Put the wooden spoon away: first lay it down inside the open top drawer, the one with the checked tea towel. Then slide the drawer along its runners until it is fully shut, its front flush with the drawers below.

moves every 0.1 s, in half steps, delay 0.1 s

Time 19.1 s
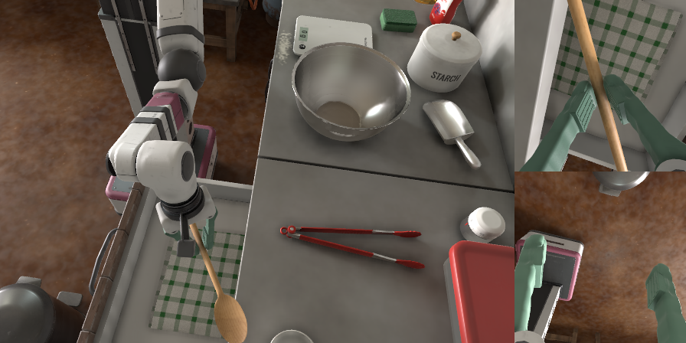C558 R348680337500600500401500513100e360629397 L484669312515597481408506460010e473626382

L463590534503536503500
L463592534504536501500
L463590532504534501500
L468578529504530501500
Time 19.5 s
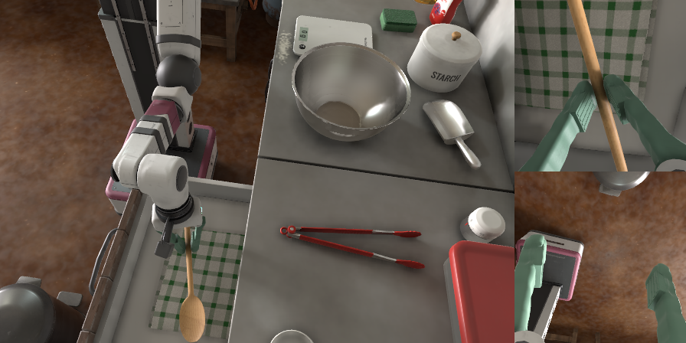C558 R349680337500600500401500513100e360629397 L475689319508598481401506487010e469637390

L474566525504526501500
L479550518504518501500
L487534513502512500500
L492516508500508500500
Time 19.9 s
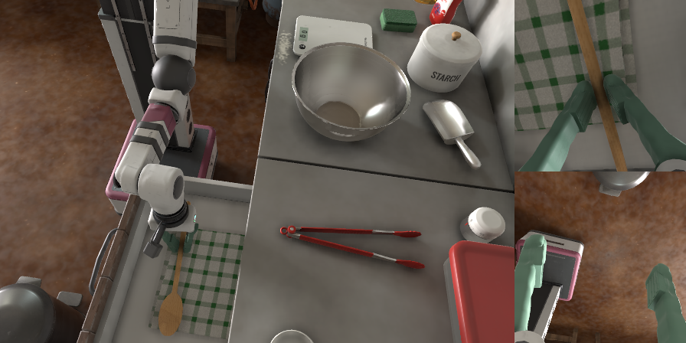C558 R348680337500600500401500513100e360629397 L470703324505598483400506504010e466640394

hold
hold
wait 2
L500504500
L500510500
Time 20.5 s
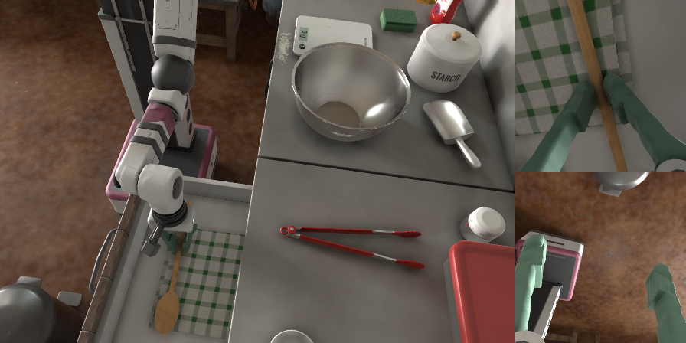C558 R348680337500600500401500513100e360629397 L469704325504598483400506507010e465641395

L500510500
L500510500
L500510500
L500510500
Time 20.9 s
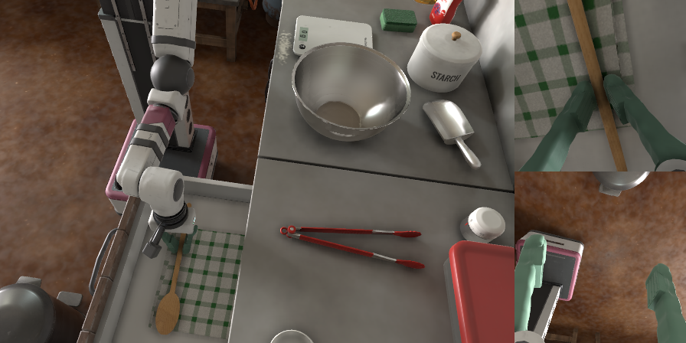C558 R348680337500600500401500513100e360629397 L469707325504598483400506507010e465641394

L500510500
L500510500
L500510500
L500514502
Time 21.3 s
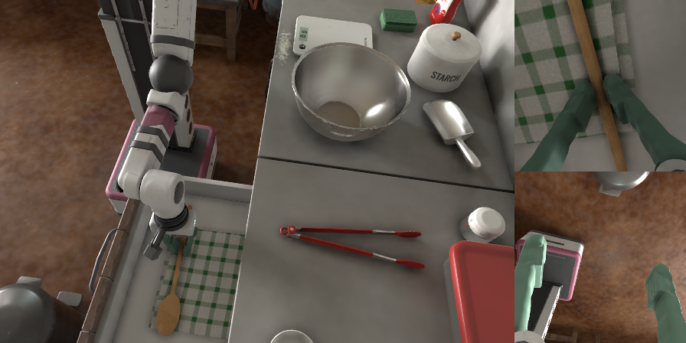C558 R348680337500600500401500513100e360629397 L469709325504598482400506507010e465640394

L500500500
hold
hold
hold
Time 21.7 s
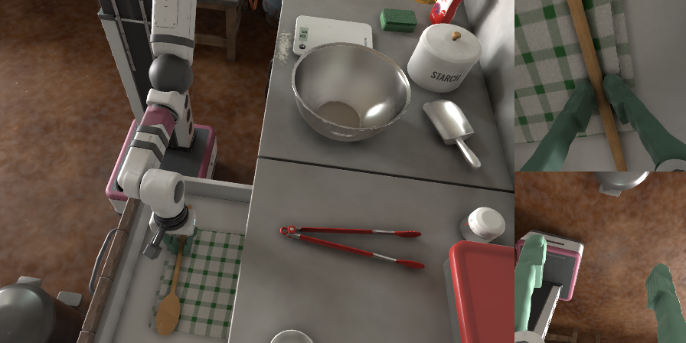C558 R348680337500600500401500513100e360629397 L469709325504598482400506507010e465640393

hold
hold
L500498500500500500522
L500496500
